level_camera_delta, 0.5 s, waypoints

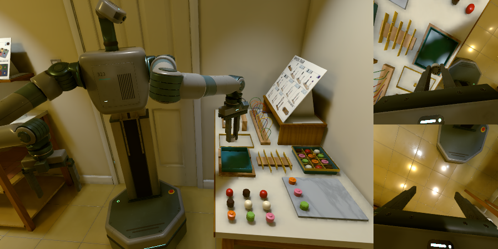R -518 557 602, 0 100 0, 98 0 18, 128. L 184 513 853, 0 100 0, -87 0 -49, 30. Base. Camera 635, -3 45 89, 100 6 0

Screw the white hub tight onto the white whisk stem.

R500500500500500500500 L524500642500457500470 B500500500
